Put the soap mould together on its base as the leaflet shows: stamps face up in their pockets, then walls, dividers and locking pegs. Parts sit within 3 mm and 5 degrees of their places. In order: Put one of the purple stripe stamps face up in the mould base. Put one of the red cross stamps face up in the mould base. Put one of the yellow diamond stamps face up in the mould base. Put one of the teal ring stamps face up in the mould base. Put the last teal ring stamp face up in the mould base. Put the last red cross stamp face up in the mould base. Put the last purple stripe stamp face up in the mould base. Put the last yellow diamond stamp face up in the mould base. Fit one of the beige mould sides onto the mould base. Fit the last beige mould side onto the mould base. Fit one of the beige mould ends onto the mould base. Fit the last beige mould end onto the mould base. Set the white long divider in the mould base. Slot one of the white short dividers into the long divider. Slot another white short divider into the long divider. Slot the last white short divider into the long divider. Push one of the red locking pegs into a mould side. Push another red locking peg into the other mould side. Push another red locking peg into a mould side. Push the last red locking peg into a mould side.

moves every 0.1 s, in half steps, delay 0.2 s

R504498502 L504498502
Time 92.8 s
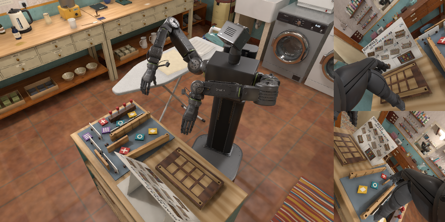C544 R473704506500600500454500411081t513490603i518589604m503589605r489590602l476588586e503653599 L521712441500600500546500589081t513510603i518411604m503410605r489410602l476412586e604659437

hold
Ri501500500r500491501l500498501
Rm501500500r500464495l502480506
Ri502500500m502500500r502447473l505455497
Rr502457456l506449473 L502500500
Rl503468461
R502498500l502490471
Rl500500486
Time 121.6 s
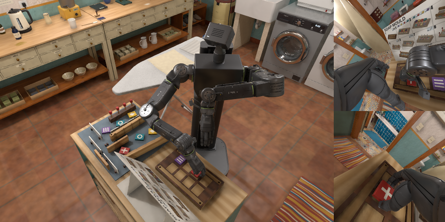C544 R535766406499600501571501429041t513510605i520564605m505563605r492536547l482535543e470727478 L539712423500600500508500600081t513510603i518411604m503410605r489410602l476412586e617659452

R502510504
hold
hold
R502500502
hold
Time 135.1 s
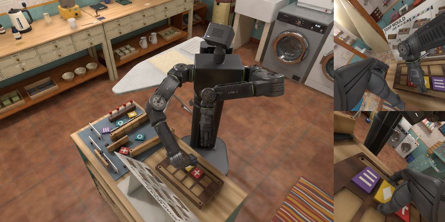C544 R524768418498600500572501569058t512503605i520574605m505574605r491536547l482535542e482696461 L539712423500600500508500600081t513510603i518411604m503410605r489410602l476412586e617659452

R489446513500506500500m500498500r500499503l501497503e477466512 Le500502500
R466426528500516500500t500498500i500503500m500501500r500498506l500499504e442450536
R435428552500526500500r500500503l501498503e410450560
R409446572500532500500m500501500r500500503e388460588
R391468585500536498500r500500502l501499502e383476604
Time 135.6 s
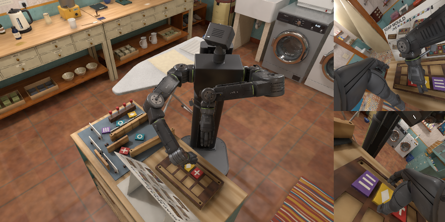C544 R521761420498600500575502566062t512502605i520576605m505577606r491534552l482533546e474690466 L539712423500600500508500600081t513510603i518411604m503410605r489410602l476412586e617659452

R384482592502538498500r500499502e388488618
R382492594502538498500r500500502l500500501e398500625
R382496594502538500500r500500501l500500501e409508634
R382498594502538500500e421510642
R382498594502538500500
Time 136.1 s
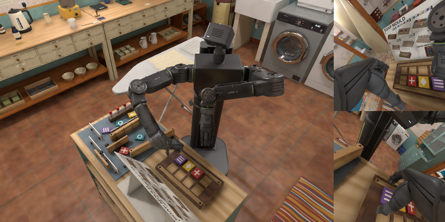C544 R499756436499600500589501545064t512501605i520577605m505577606r492534555l482532549e452687490 L539712423500600500508500600081t513510603i518411604m503410605r489410602l476412586e617659452

R382500594500538498500l500501501
R382500594500538500500
R380504594502538500500
R384508592502538500500
R388516588502536500500
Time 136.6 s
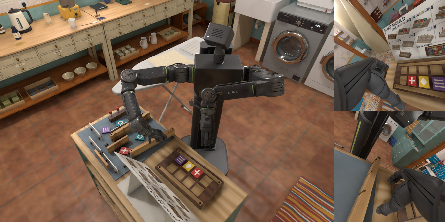C544 R476756455500600499598500520064t512501605i520577605m505577606r492534555l482533550e441693520 L539712423500600500508500600081t513510603i518411604m503410605r489410602l476412586e617659452

R401526579500534500500e501526598
R416538566502530502500e505512572
R439544548500524502500e503500542
R462544531502518502500
R481536517
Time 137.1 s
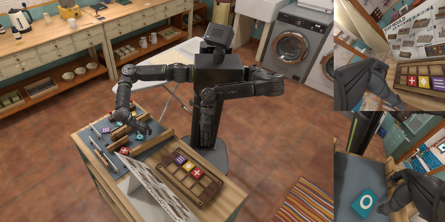C544 R456760470501600500600499497064t512501605i520577605m505577606r492534555l482533550e441698539 L539712423500600500508500600081t513510603i518411604m503410605r489410602l476412586e617659452

R493522509
hold
hold
hold
hold
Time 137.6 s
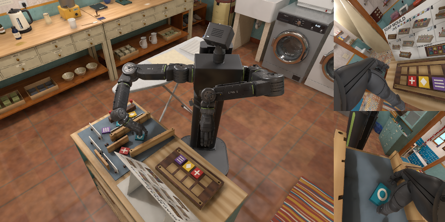C544 R452766473500600500600500491064t512501605i520577605m505577606r492534555l482533550e441698540 L539712423500600500508500600081t513510603i518411604m503410605r489410602l476412586e617659452

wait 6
R504512500
R504524500
R504532500498500500500
R502528502
R502518504
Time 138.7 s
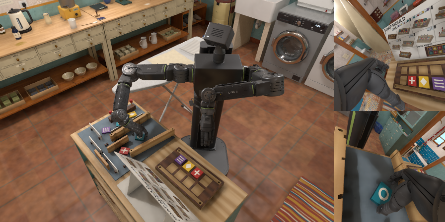C544 R452769473500600500600500491064t512501605i520577605m505577606r492534555l482533550e441698539 L539712423500600500508500600081t513510603i518411604m503410605r489410602l476412586e617659452

hold
R502502502
Rt500502500i500497500m500498500
Rt500504500i500495500m500495500
hold
Rt500504500i500495500m500495500
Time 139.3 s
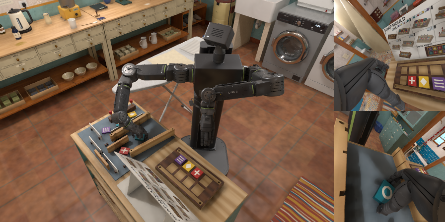C544 R452772473500600500600500491062t512502605i520576605m505576606r492534555l482533550e441698538 L539712423500600500508500600081t513510603i518411604m503410605r489410602l476412586e617659452

Rt500504500i500495500m500495500
Rt500504500i500495500m500495500
Rt500499500i501500500m500495500
Rt500505500i500498500m500498499
Rt501515499i500494499m500495498r500500498l500500498
Rt502524497i499489499m500491498l501500498
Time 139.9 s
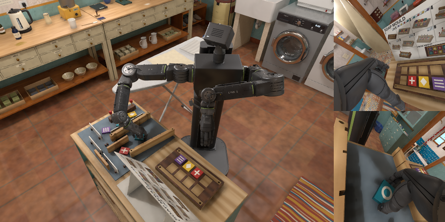C544 R452772473500600500600500491052t512505605i520570605m505569606r492534555l482533550e441698538 L539712423500600500508500600081t513510603i518411604m503410605r489410602l476412586e617659452

Rt502524497m500490498r500500497
Rt501524496i499487499m500488498l501500498
R502494502r500500498
R502482502r500500498l500500498
R502472502r500500498l500500498
R502472502
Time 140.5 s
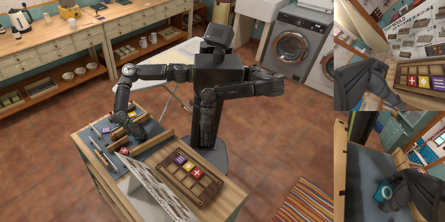C544 R452771473500600500600500491049t512508604i520569605m505569605r492534551l482533547e441698538 L539712423500600500508500600081t513510603i518411604m503410605r489410602l476412586e617659452

Rr500500498l500500498
hold
hold
Rt502524496r500501499l500501499
hold
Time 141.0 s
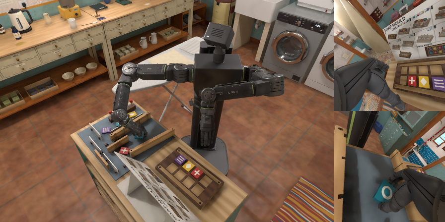C544 R452768473500600499600500491049t512508604i520569605m505569605r492534548l482534544e441697540 L539712423500600500508500600081t513510603i518411604m503410605r489410602l476412586e617659452

hold
R504474502500498502500
R506452502500496502500r500501499l500501499
R510434501500492500500
R516428503500490500500
R520428503500488500500e500472500 Le498500500
R536426502500486500500e500454494 Le498500500
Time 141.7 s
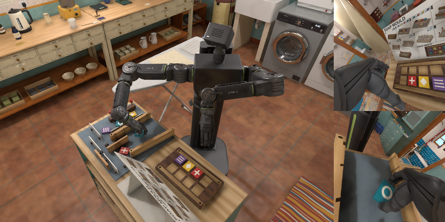C544 R453760473500600499600500494049t512508604i520569605m505569605r492535547l482535543e442697542 L539712423500600500508500600081t513510603i518411604m503410605r489410602l476412586e617659452

R564420500502480500500e499442486 Le498500500
R596422498502476500500e501450480
R622434496500474500500
R638454497500474498500
R646474498500472498500
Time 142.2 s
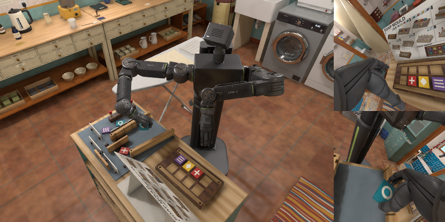C544 R466745472499600500600501507049t512508604i520569605m505569605r492535547l482535543e441688540 L539712423500600500508500600081t513510603i518411604m503410605r489410602l476412586e617659452

R648486498500474498500
R646494498500474498500
R638496499500476498500
R626498500500478498500
R600498499500482498500
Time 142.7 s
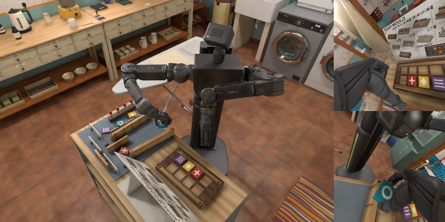C544 R494742471499600500597501525049t512508604i520569605m505569605r492535547l482535543e441694528 L539712423500600500508500600081t513510603i518411604m503410605r489410602l476412586e617659452

R564498502
hold
hold
R504498502
hold
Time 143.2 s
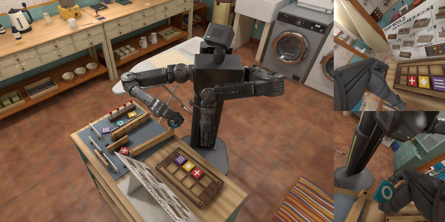C544 R507742471500600500595500533049t512508604i520569605m505569605r492535547l482535543e441700519 L539712423500600500508500600081t513510603i518411604m503410605r489410602l476412586e617659452

hold
hold
B502502500
B510510501
B521520502
B532530502
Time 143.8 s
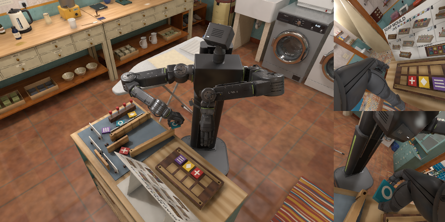C544 R508742470500600500595500533049t512508604i520569605m505569605r492535547l482535543e443700517 L539711422501600500508500600081t513510603i518411604m503410605r489410602l476412586e618659451

B538536503
B540539503
B537536503
B530529502
B520519501
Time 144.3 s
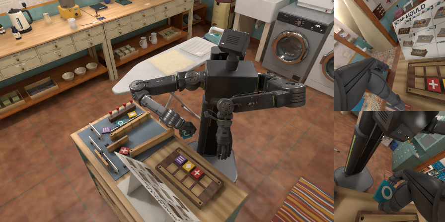C544 R526742447500600500594500534049t512508604i520569605m505569605r492535547l482535543e460700496 L559712400500600501507499600081t513510603i518411604m503410605r489410602l476412586e636659431

hold
hold
hold
hold
hold
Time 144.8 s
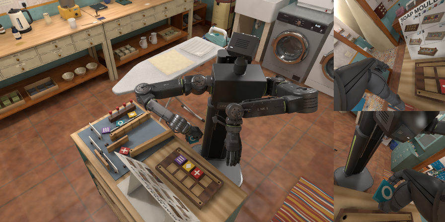C544 R530742444500600500594500534049t512508604i520569605m505569605r492535547l482535543e464699491 L562711396500600500507500600081t513510603i518411604m503410605r489410602l476412586e640658426

hold
hold
hold
R502498498
R514498469500492500500
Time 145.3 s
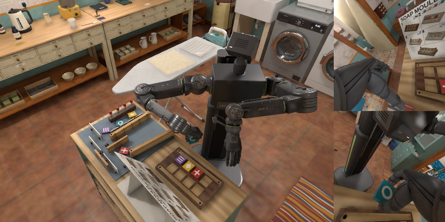C544 R530742443500600500594500534049t512508604i520569605m505569605r492535547l482535543e464700490 L562712395500600500507500600081t513510603i518411604m503410605r489410602l476412586e640659426

R526498432500486500500e524516410 L504500500
R537498399500478500500e534496379
R544500381498476502500e551468358
R546502373498472502500e563448356
R545506371498472502500e575444359
